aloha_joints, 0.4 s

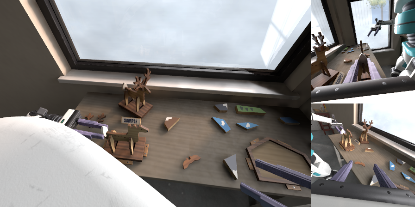R joints 15 69 -30 128 -77 44 -45, 374 -113 198, 22 82 -53, 97 -26 0, 83. L joints -45 37 41 90 135 -92 75, 246 382 134, 47 -87 -16, -88 -48 0, 33. Torso joints 370. Base. Head 35 46. Camera 136 46 590, 57 40 -72, 57 -82 0
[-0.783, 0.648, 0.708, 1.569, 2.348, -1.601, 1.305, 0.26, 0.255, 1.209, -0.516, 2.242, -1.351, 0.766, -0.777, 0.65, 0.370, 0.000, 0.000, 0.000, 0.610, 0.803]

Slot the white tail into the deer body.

[-0.778, 0.652, 0.693, 1.557, 2.328, -1.594, 1.302, 0.16, 0.261, 1.206, -0.518, 2.242, -1.355, 0.770, -0.771, 0.65, 0.369, 0.000, 0.000, 0.000, 0.610, 0.803]
